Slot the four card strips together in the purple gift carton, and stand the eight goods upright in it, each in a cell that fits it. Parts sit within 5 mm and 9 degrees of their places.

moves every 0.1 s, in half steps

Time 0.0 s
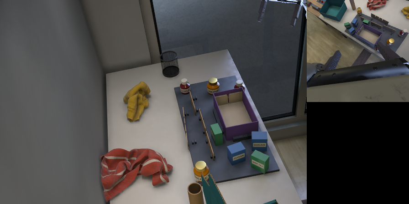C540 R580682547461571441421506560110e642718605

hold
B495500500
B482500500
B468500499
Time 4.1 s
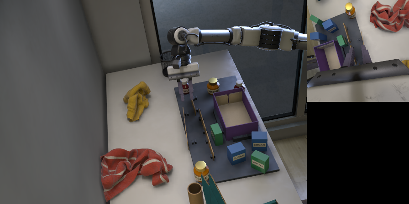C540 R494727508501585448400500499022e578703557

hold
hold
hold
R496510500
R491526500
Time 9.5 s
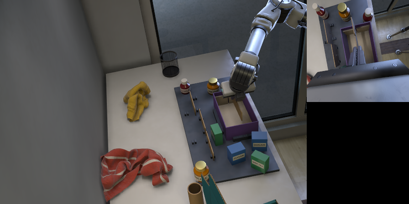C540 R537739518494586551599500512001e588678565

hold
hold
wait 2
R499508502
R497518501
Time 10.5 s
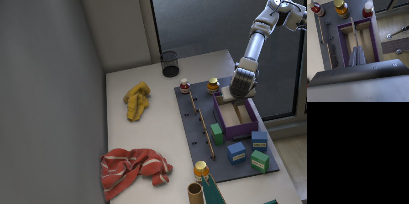C540 R537744518494586551599500511001e587681565

R500538500
R500544500
R500542500
R500536500
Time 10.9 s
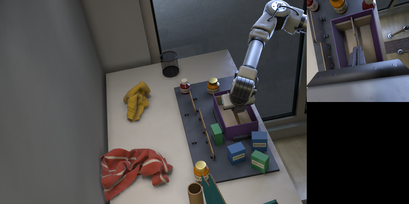C540 R537753518494586551599500511001e585686565

R500526500
R500518500
hold
hold
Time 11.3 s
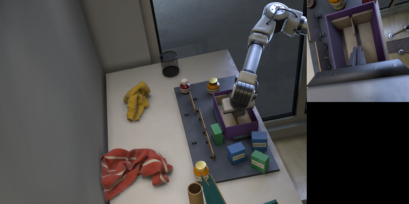C540 R537758518494585552599500511001e585688565

hold
R500502500498500499512
hold
hold
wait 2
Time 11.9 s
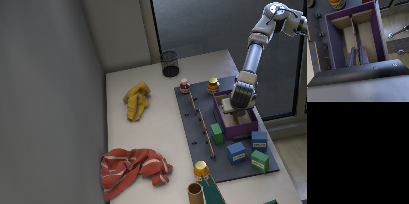C540 R537758518494586551599500511013e585688565

hold
hold
hold
R500488500
R499472497500500500503
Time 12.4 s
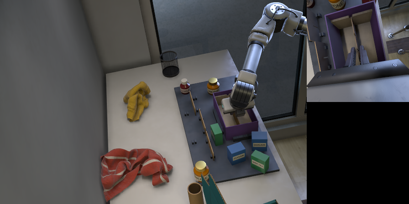C540 R537758518494586551599500511013e585687565

R495450493502500501500
R489438482
R472446459504500500500
R457462434504500500500
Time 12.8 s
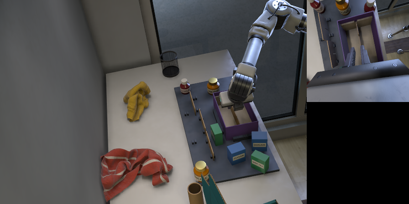C540 R535747515494585552599500511016e584682560

R448478420504500500500e466494405
R445486419504500500500e471490397
R445492419506500501500
R445498419
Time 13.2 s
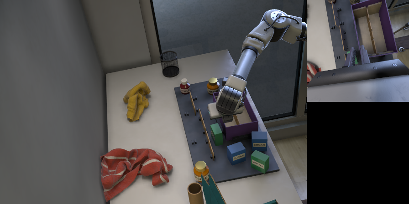C540 R522742496494583555599499511016e577681538

R446504421503500502500
R450506426503500502500
R462510442503500502500e497520411
R473514462e504506436
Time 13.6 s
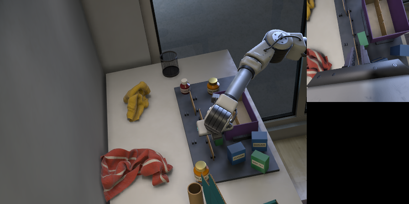C540 R512743481495582558599499510016e574687516

R485512482
R493508492
R497506498
hold
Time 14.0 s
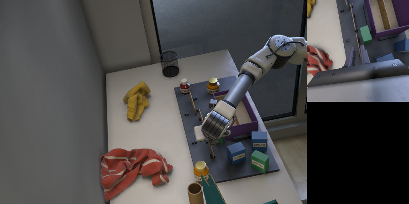C540 R510745478494581558599500511016e574688511

hold
hold
hold
R500510500
R500522500502498501500
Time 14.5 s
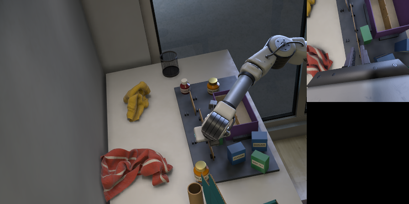C540 R510747478494581558599500511016e574688511

R502538501
R500548500
R500546500
R501536498500500500483
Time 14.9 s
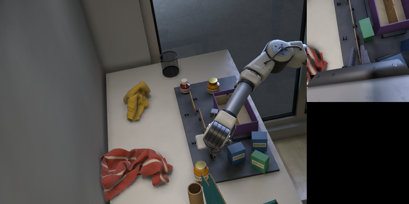C540 R510756478493581558599500511016e573693511

R500520500
R500508500
hold
hold
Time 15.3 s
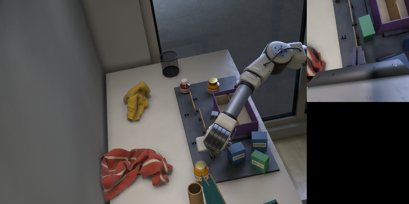C540 R510758478493581558599500512001e573694511

hold
hold
hold
hold
R500484500
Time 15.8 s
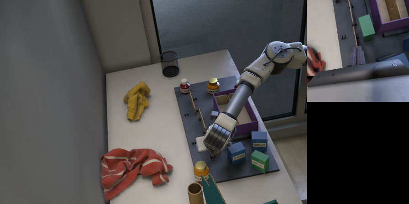C540 R510758478493581558599500512001e573694511

R500466500
R500438500500496500500
R501418503500490500500
R513422514500470500500
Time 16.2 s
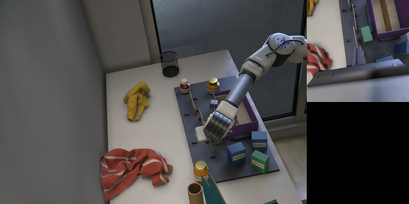C540 R510743479489581558598500518001e574687512

R525440525500450500500
R534460537500440500500
R543476542500438500500e529450620
R548486545501438498500e525490631
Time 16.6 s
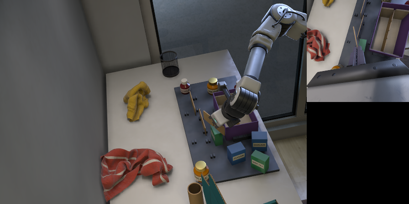C540 R517736485467581549584501554001e579673535

R548492545501438498500e527514632
R545496546500440500500e532528631
R547496547500440500500e544528626
R548498545501438498500e551542625
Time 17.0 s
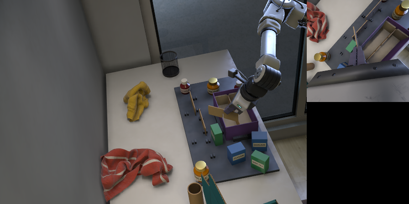C540 R529734497446580527545501589001e588677563

R548502545501438498500e563544620
R545504546500440500500e577536612
R544506543500444500500
R538508535501454498500
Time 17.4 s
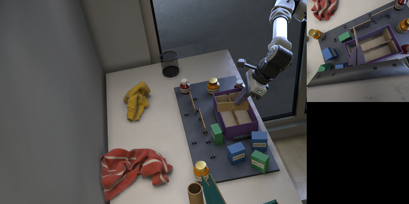C540 R539734506440580502503500600001e604685588

R526512524501464498500
R514512512500478500500
R506508506498490499500
hold
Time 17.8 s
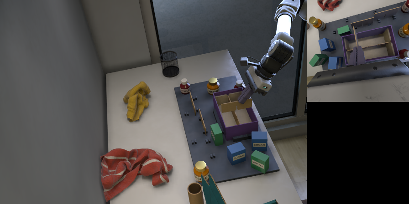C540 R542736509441580493488500599001e613690596

R499502502
hold
R500500500
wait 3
R502510501
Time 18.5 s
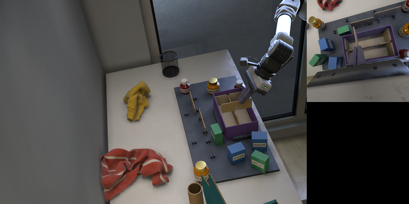C540 R542736509441580493488500599001e613690596

R502520501
R500526500
R500528500
R500530500
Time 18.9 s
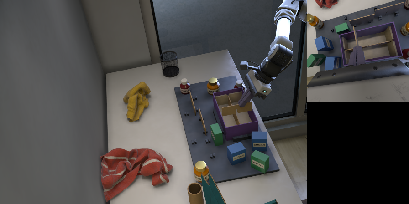C540 R542741509441580493488500599001e613693596

R500534500
R500534500
R500534500
R500530500
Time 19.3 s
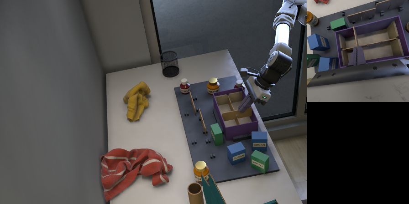C540 R541749509440580493488500599001e612696596

R502530501
R500534500
R500536500501500498500
R500530500
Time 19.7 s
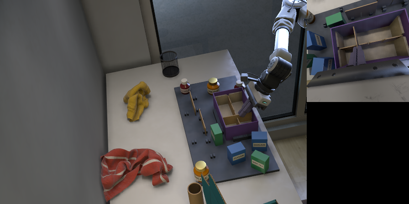C540 R542755509440580493488500599001e611700596

R498522499
R498514499
hold
R499504502
